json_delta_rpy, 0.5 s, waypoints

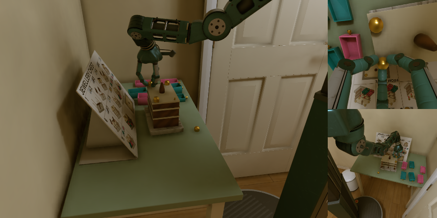R 464 328 952, 0 0 -100, -49 87 0, 19, tips 0 -17 152, 15 9 153, -16 9 153. Base. Camera -321 776 1331, 73 -48 -49, -55 -83 -1

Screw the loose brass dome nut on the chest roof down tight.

{"arm": {"position": {"x": 1.6, "y": 1.2, "z": 1.2}, "rotation": {"roll": 0.3, "pitch": 0.5, "yaw": 62.8}, "grip": 0.17, "thumb": {"thumb_x": 0.0, "thumb_y": -3.1, "thumb_z": -1.1}, "index": {"index_x": 2.6, "index_y": 1.4, "index_z": -0.8}, "middle": {"middle_x": -3.4, "middle_y": 2.2, "middle_z": 0.0}}}
